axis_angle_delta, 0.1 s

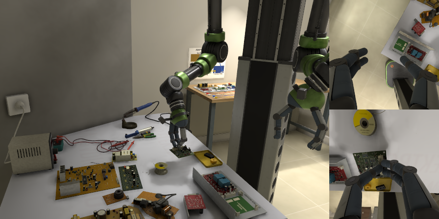R 352 -168 84, 0 0 -100, -40 -92 0, 0, tips 0 -11 142, 12 2 144, -12 2 144. L 401 258 257, 37 -1 -93, -11 -99 -3, 73, tips 0 45 145, 12 -44 147, -12 -44 147. Base. Camera 1122 371 543, -74 -59 -31, -63 78 2

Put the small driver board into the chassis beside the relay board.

right position: 0.1 6.5 0.6; rotation: 0.40 -0.12 -0.91 1.7; thumb: 0.0 1.1 -0.5; index: 0.0 -0.8 -0.4; middle: 0.0 -0.8 -0.4
left position: 0.0 0.0 0.0; rotation: -1.00 0.07 -0.05 0.1; gripper: 7.3; thumb: 0.0 0.0 0.0; index: 0.0 -0.1 0.0; middle: 0.0 0.0 0.0
base: 0.0 0.0 0.0
